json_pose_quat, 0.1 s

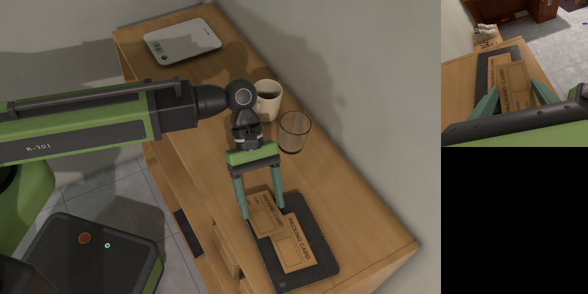R 202 -599 55, -55 -40 -73, -59 81 1, 75. Camera -230 -634 859, 56 18 -81, 30 -95 1
{"arm": {"position": [0.202, -0.599, 0.055], "rotation": [0.348, 0.291, -0.884, 0.110], "gripper": 0.075}}

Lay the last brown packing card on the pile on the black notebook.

{"arm": {"position": [0.173, -0.652, 0.054], "rotation": [0.344, 0.289, -0.886, 0.110], "gripper": 0.072}}
